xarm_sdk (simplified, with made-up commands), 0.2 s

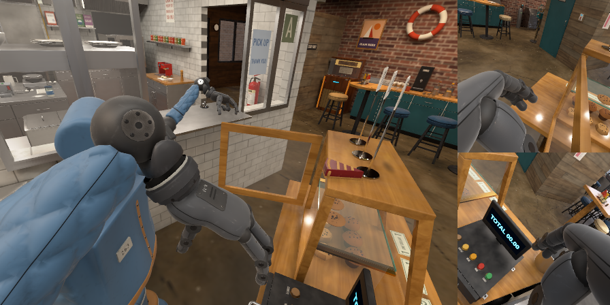R 430 -239 331, 0 0 -100, 100 0 0, 96, tips 17 -13 122, 29 106 123, 6 107 125, -18 107 121. L 360 680 256, 37 -65 -66, -87 -50 1, 83, tips 16 4 124, 28 -96 125, 6 -96 125, -13 -40 67. Camera 444 -460 620, -5 88 -47, 99 9 6
right.set_servo_cartesian([430.4, -238.8, 331.4, -179.9, 0.1, 90.0])
right.set_gripper_position(850)
right.move_thumb(16.8, -12.7, 121.9)
right.move_index(29.1, 106.0, 123.5)
right.move_middle(5.6, 107.0, 124.6)
right.move_ring(-18.0, 106.8, 121.1)
left.set_servo_cartesian([360.2, 679.7, 255.9, 179.3, -48.8, -59.5])
left.set_gripper_position(739)
left.move_thumb(16.2, 3.6, 123.7)
left.move_index(28.1, -96.4, 125.0)
left.move_middle(5.6, -96.4, 125.1)
left.move_ring(-13.1, -40.3, 66.6)

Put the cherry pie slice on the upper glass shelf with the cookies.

right.set_servo_cartesian([430.1, -238.9, 331.5, -179.9, 0.0, 90.0])
left.set_servo_cartesian([378.0, 657.3, 286.5, 178.9, -48.6, -55.6])
left.set_gripper_position(740)
left.move_thumb(16.3, 3.5, 123.7)
left.move_index(27.7, -96.6, 125.0)
left.move_middle(5.6, -96.6, 125.1)
left.move_ring(-13.3, -40.3, 66.7)
